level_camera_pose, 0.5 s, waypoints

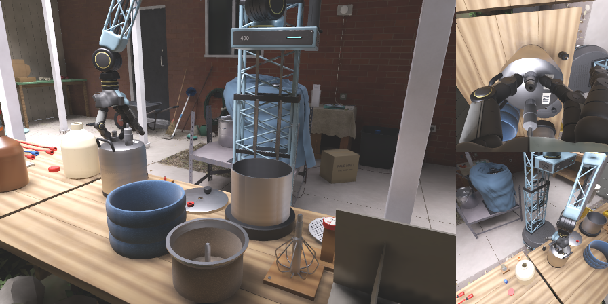R -430 282 1139, 1 100 0, 57 0 82, 32, tips 0 -30 176, 30 113 166, 0 26 177, -30 104 173. Camera 507, 0 29 96, 100 -1 0
R393571535501600500557500582032t500500500i500500500m500500500r500500500

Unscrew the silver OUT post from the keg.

R393571534500600500597500524011t500507498i500508495m500491498r500517487
